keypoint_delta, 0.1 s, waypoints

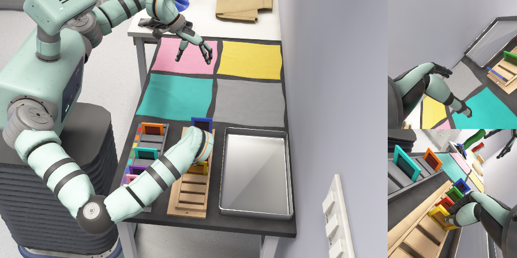R 1 896 787, 0 100 0, 11 0 99, 0, tips 13 34 105, 17 46 105, 4 46 105. L -5 740 1079, 0 100 0, -99 0 11, 81, tips 13 10 103, 18 -89 104, 3 -90 105. Base. Camera 973, 0 70 72, 100 0 0

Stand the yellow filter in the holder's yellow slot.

R500498500500500500500500500t505531483i499480490m500488494 L500500500499500499499499499 B501500500
